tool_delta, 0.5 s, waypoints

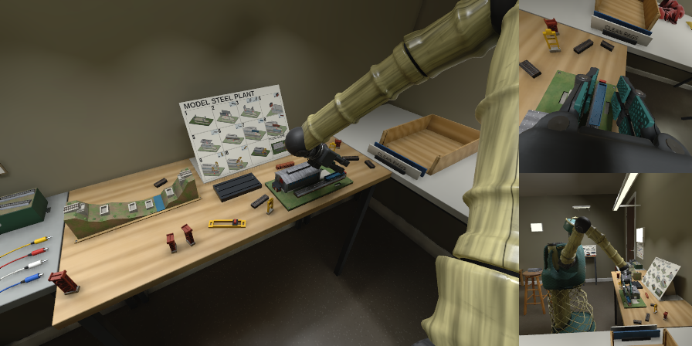R 279 482 683, 70 60 38, 48 0 -88, 34. Base. Head -22 38. Camera 573, 0 61 79, 100 0 0

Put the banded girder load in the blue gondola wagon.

R503501498500500500500 B500500500
